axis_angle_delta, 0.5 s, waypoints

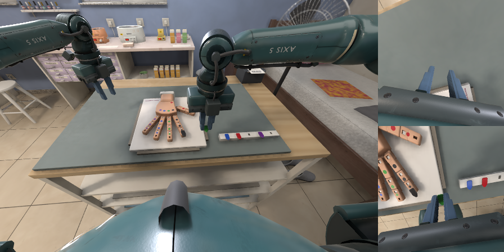R 391 -80 88, 0 0 -100, 3 -100 0, 13. L 583 274 98, 0 0 -100, 85 -53 0, 30. Base. Head -4 45. Camera 110 -6 375, 70 -5 -71, -8 -100 0

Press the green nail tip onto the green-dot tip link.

right position: -0.2 10.8 -0.5; rotation: 0.66 -0.01 0.75 0.7; gripper: 0.0
left position: 0.0 0.0 0.0; rotation: 0.23 0.16 0.96 0.1
base: 0.0 0.0 0.0
head: 0.1 -0.1
